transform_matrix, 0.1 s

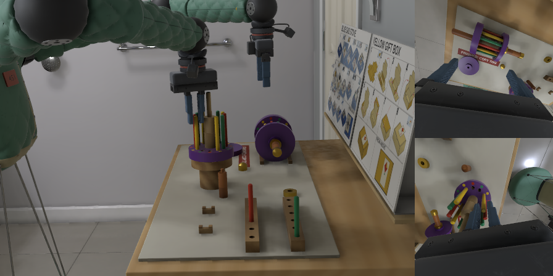R 655 -203 195, 0 0 -100, -98 -21 0, 16. L 864 57 242, 0 0 -100, 0 -100 0, 110. Camera 646 -1591 509, 2 97 -26, 100 -4 -5
right matrix: 0.210 -0.978 -0.002 0.655 -0.978 -0.210 0.000 -0.203 -0.001 0.002 -1.000 0.195; gripper: 0.016
left matrix: 1.000 0.000 -0.002 0.864 0.000 -1.000 0.003 0.057 -0.002 -0.003 -1.000 0.242; gripper: 0.110

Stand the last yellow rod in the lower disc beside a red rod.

right gripper: 0.023
left matrix: 1.000 0.000 -0.002 0.864 0.000 -1.000 0.001 0.057 -0.002 -0.001 -1.000 0.242
